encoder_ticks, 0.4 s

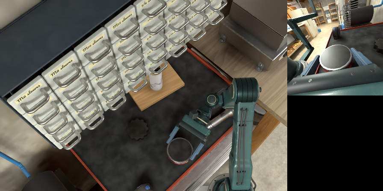R joints 43 38 131 -75 53 85, 246 25 48, -17 94 -31, 98 18 0, 98. Camera 23 298 1277, 36 -24 -90, -67 -74 -7
2533,2479,3535,1190,2656,3018,98

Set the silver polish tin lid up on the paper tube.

2594,2405,3602,1171,2513,3079,88
